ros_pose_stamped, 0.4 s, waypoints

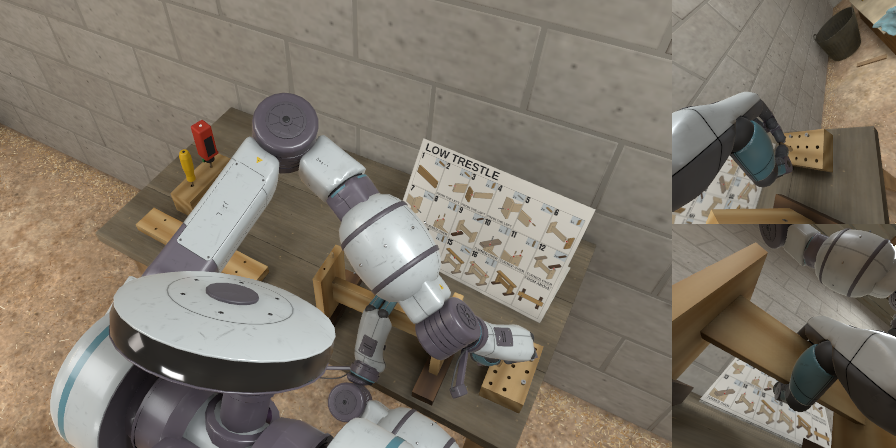R 584 -1 101, 98 0 -18, 18 0 98, 24, tips 21 29 149, 29 81 151, 7 66 151. L 532 -264 144, 26 8 -96, -58 81 -9, 0, tips 24 -46 132, 27 -71 135, 9 -55 85. Base. Camera -73 -300 1222, 53 36 -77, 51 -86 -4
right_pose: {position: {x: 0.5841, y: -0.0011, z: 0.1013}, orientation: {x: 0.543, y: 0.541, z: 0.454, w: 0.453}}
right_gripper: {position: 0.0243}
right_thumb: {thumb_x: 0.0212, thumb_y: 0.0289, thumb_z: 0.1494}
right_index: {index_x: 0.0294, index_y: 0.0809, index_z: 0.1513}
right_middle: {middle_x: 0.0067, middle_y: 0.0662, middle_z: 0.1509}
left_pose: {position: {x: 0.5316, y: -0.2640, z: 0.1444}, orientation: {x: -0.309, y: 0.941, z: -0.004, w: 0.136}}
left_gripper: {position: 0.0000}
left_thumb: {thumb_x: 0.0243, thumb_y: -0.0457, thumb_z: 0.1325}
left_index: {index_x: 0.0271, index_y: -0.0711, index_z: 0.1347}
left_middle: {middle_x: 0.0087, middle_y: -0.0548, middle_z: 0.0847}
base: {forward: 0.0000, left: 0.0000, turn_left: 0.000}

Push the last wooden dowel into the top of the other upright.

right_pose: {position: {x: 0.5844, y: -0.0011, z: 0.1014}, orientation: {x: 0.541, y: 0.544, z: 0.451, w: 0.456}}
right_gripper: {position: 0.0094}
right_thumb: {thumb_x: 0.0237, thumb_y: 0.0719, thumb_z: 0.1344}
right_index: {index_x: 0.0291, index_y: 0.0648, index_z: 0.1479}
right_middle: {middle_x: 0.0069, middle_y: 0.0584, middle_z: 0.1481}
left_pose: {position: {x: 0.5311, y: -0.2240, z: 0.2155}, orientation: {x: -0.449, y: 0.883, z: 0.021, w: 0.135}}
left_thumb: {thumb_x: 0.0243, thumb_y: -0.0483, thumb_z: 0.1314}
left_index: {index_x: 0.0271, index_y: -0.0686, index_z: 0.1337}
left_middle: {middle_x: 0.0087, middle_y: -0.0548, middle_z: 0.0832}
